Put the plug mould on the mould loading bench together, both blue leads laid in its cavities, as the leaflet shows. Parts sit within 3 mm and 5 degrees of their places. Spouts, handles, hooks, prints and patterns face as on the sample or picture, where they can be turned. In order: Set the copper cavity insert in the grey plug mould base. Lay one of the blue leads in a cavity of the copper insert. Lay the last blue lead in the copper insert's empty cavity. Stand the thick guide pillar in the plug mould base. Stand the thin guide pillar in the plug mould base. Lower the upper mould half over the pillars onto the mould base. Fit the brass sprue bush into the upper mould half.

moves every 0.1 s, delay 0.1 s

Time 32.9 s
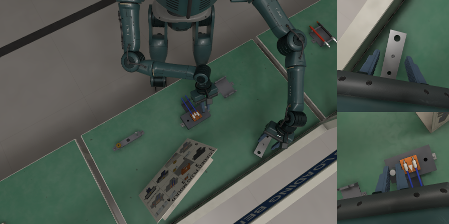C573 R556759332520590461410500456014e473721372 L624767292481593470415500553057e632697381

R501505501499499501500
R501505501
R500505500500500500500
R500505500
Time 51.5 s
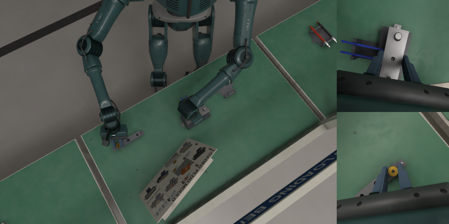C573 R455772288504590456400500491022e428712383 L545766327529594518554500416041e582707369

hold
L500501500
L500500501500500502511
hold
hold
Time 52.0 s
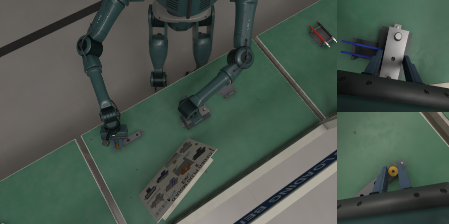C573 R455772288504590456400500491022e428712383 L545766327528594518554500416051e583707369

R500500500
R500498500 L500498500
R501489500 L501487500500501500500
R504478501 L504476500500502500518
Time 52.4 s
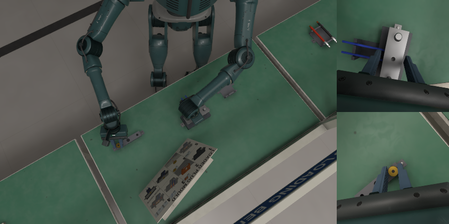C573 R455772288504590456400499491022e428712383 L545765327527594518553501415052e584707369

R517472506500498499500 L513470502500508499500
R531472512500497499500 L524472503500515499500
R542479516500496500500 L530478503500518499500
R546488517500496500500 L531484503500518499500e537483499
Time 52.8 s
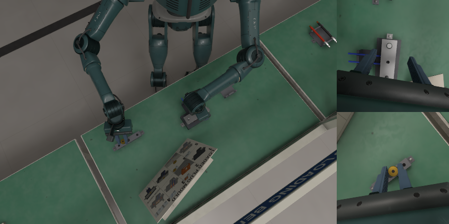C573 R464760292506589456401500488022e425710383 L552753328531594513540499408070e592703368

R549493518501495500500 L531487503500519499500e538475499
R550495519501495500500 L531489504500519499500e537474501
R550495519500496500500 L530492504500519499500e535477504
R549496519500496500500 L530492504500519499500e533482507
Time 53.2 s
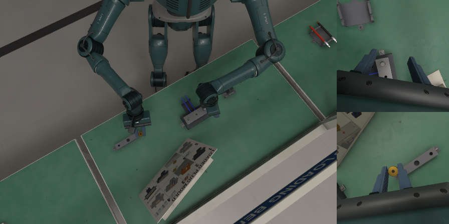C573 R484757301508590457402500481022e429711381 L565748330534594502512498401070e608695368

R548496518500495500500 L530492503500518499500
R549496518500495500500 L530492503500518499500
R550496519500496500500 L530493503500519499500
R549495519500496499500 L529493504500519499500
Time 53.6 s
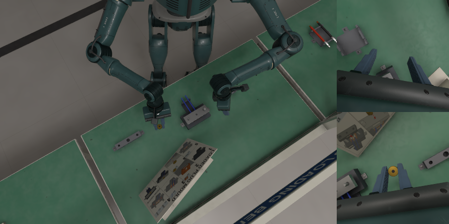C573 R505755309511590457403500475022e437714377 L578744332535593492484498401070e622689373

R548495519500495499500 L528492504499518499500
R549495519500495500500 L526493503499516499500
R549496518500496500500 L520495502500513499500
R549497518500496500500 L514497502500509500500
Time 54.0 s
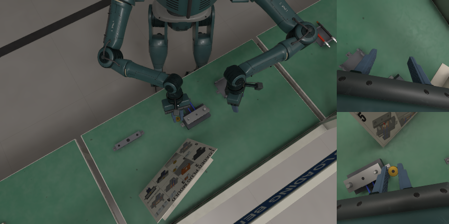C573 R526753318514589458405500468022e449717373 L590741334533593482459497409070e635685381

R546502518500496500500 L507498501500504500500
R540507516500496500500
R527513511500497500500
R513515506
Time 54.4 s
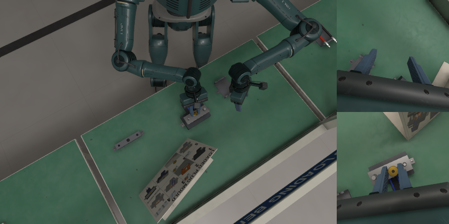C573 R544755325516589458407500463022e463718371 L592741334532593480454497411070e639684384

R504510502
hold
R500500500
hold
R500500500
R500502499
R500504499501500500500
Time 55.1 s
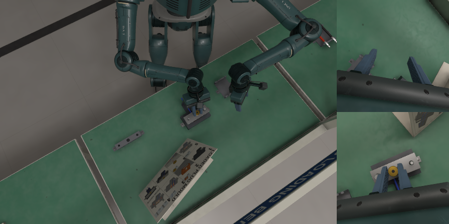C573 R546758326517589459407500463022e466720372 L592741334532593480454497411070e639684384

R500505500
R500505500
R500505500
R500505500
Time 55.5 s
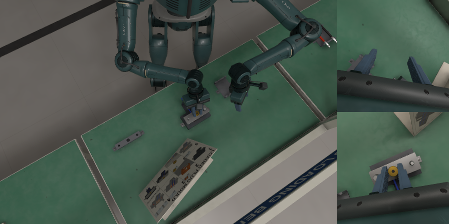C573 R546760326517590459407500463022e466720372 L592741334532593480454497411070e639684384

R500506500
R500508500500500500500
R500509500
R500509500
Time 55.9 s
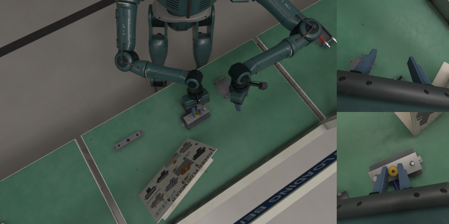C573 R546761326517590459407500462022e466721373 L592741334532593480454497411070e638684384

R500510500
R500510500
hold
hold
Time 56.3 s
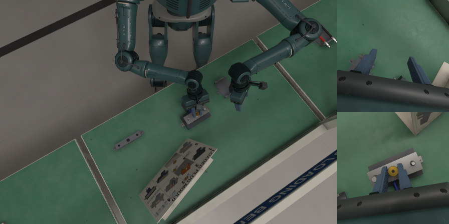C573 R546762326517589458407500462022e466721373 L592741334532593480454497411070e638684384

R500504500
R500501500501500500513
R500500500
hold
hold
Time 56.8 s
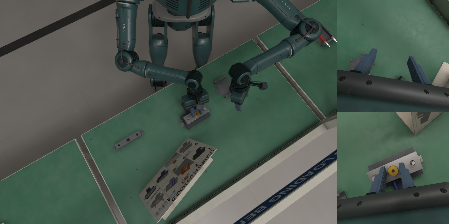C573 R546763326517590459407500462034e466721373 L592741334532593481454497411070e639684384

R500497500
R499487500
R497475501500499500535e498495496
R490465507500497500500
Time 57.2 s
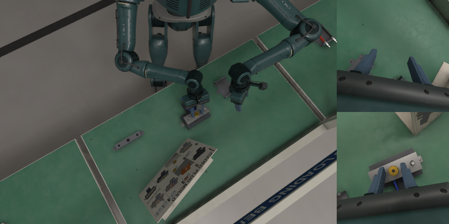C573 R546760326517590459407500462035e466720372 L592741334532593480454497411070e639684384

R480461513501495501500
R471464519501493501500
R466474522501492501500
R470484519501493501500
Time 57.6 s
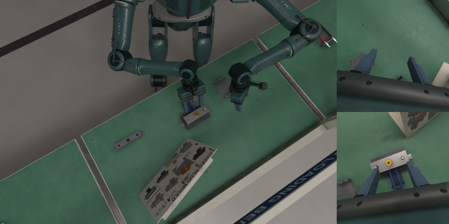C573 R538745331519590461410500456066e458717371 L592741334532593480454497411070e639684384

R479492513501495501500
R489497507
hold
R500501501501500500500
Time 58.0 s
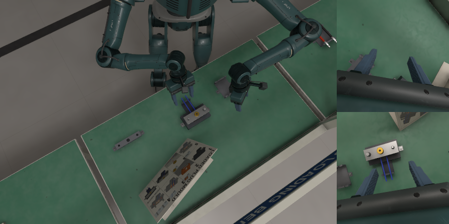C573 R529740337521590463414499449070e448715373 L592741334532593480454497411070e639684384

hold
hold
hold
hold
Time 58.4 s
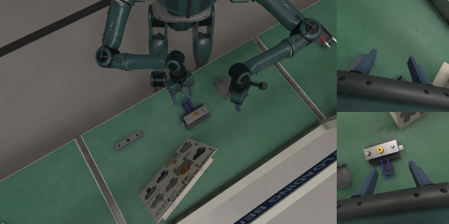C573 R529740337521591464414500449070e447715373 L592741334532593480454497411070e639684384

hold
hold
hold
hold
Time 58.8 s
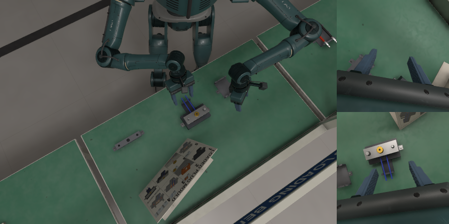C573 R529741337521591464414500449070e448715373 L592741334532593480454497411070e639684384

hold
hold
hold
hold
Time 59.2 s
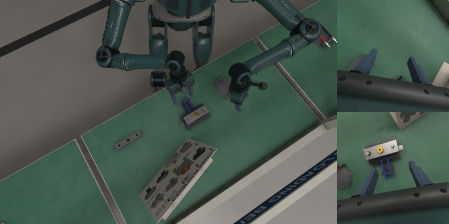C573 R529741337521591464414500449070e448715373 L592741334532593480454497411070e639684384

done
